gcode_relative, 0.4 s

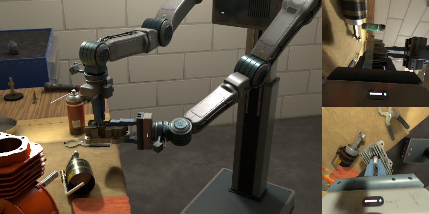R 813 -183 169, 0 0 -100, -99 -13 0, 10. L 790 -143 124, 49 -87 -1, 0 -1 100, 46. Camera 1632 598 709, -76 -51 -41, -56 83 -1

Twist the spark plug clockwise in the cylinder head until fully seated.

T1 G91 G1 X0.1 Y-0.4 Z-0.3 A-0.4 B-0.1 C-47.9 S0.0
T2 G91 G1 X0.0 Y0.0 Z0.0 A0.0 B0.0 C0.0 S35.7
